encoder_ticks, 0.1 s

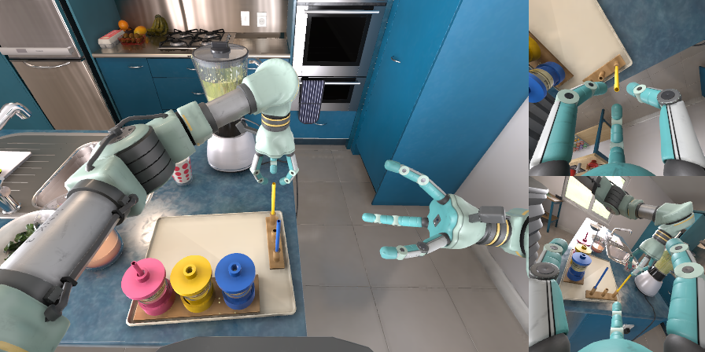R joints 3 49 6 117 153 -74 48, 392 -210 292, 21 98 0, 98 -21 0, 142, tips 0 -82 146, 71 41 147, -71 41 146. L joints 84 2 -73 64 122 -127 -76, 574 -25 209, 0 0 -100, 100 -1 0, 34, tips 0 25 147, 22 -12 147, -22 -13 147. Torso joints 504. Base. Head 0 43. Camera 109 -2 644, 73 0 -68, 0 -100 0
2086,2610,2115,3374,3787,1203,2592,142,0,-82,146,71,41,147,-71,41,146,3000,2066,1217,2772,3432,599,1187,34,0,25,147,22,-12,147,-22,-13,147,504,0,0,2048,2049,2537

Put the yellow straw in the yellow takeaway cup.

2086,2610,2116,3372,3789,1201,2591,142,0,-81,147,71,41,147,-71,41,146,2999,2066,1217,2772,3430,600,1187,34,0,25,147,21,-12,147,-21,-13,147,504,0,0,2048,2049,2537
